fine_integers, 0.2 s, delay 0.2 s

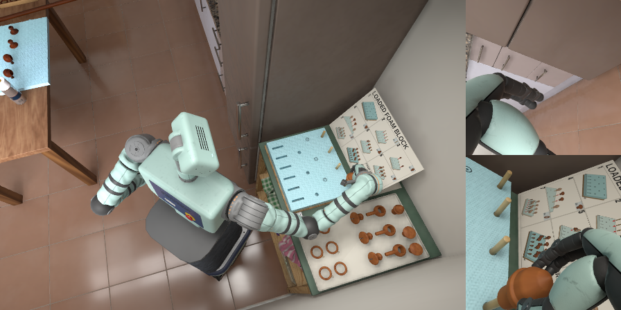R 464 -496 1001, 0 2 -100, 96 27 0, 30, tips 13 18 104, 20 60 105, 6 60 105. L 83 384 692, 17 29 -94, -98 8 -16, 81, tips 13 10 103, 18 -89 104, 3 -90 105. Base. Camera -178 -358 2216, 33 26 -91, 57 -82 -3
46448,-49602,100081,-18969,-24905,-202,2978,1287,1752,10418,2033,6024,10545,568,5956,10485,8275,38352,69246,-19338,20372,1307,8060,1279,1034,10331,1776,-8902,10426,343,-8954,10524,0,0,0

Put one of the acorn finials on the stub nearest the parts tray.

46453,-49721,99584,-18970,-24896,-272,1481,1464,3533,10016,1886,5057,10336,523,5166,10215,8274,38347,69251,-19342,20375,1301,8060,1276,1031,10332,1781,-8902,10426,341,-8951,10525,2,1,-4
